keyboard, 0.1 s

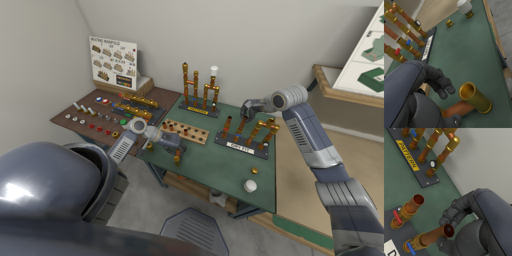R 257 447 424, 0 100 1, -14 -1 99, 14, tips 15 32 124, 24 62 125, 6 61 125, -10 43 56, -22 42 51. L -77 583 314, 17 98 -1, -98 17 3, 31, tips 15 -24 124, 24 -70 125, 6 -70 125, -10 -41 66, -21 -39 59. Base. Head 22 51. Camera 1446, 0 77 63, 100 0 0

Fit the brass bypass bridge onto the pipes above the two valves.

R> d1 f1 s1 x14 thumb 1 2 0 index 0 -2 0 middle 0 -1 0 L> f3 s1 x1
